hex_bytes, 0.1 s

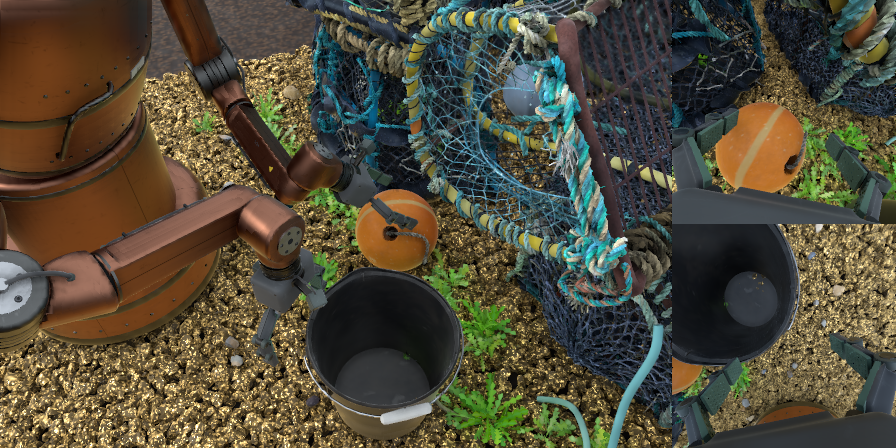R -146 931 605, 0 100 0, -52 0 -85, 138. L 65 1020 986, 68 70 23, 32 0 -95, 138. Camera 1243, -6 74 67, 100 8 0

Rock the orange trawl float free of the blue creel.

8008008008008008000007FD7E98138338007CF00C
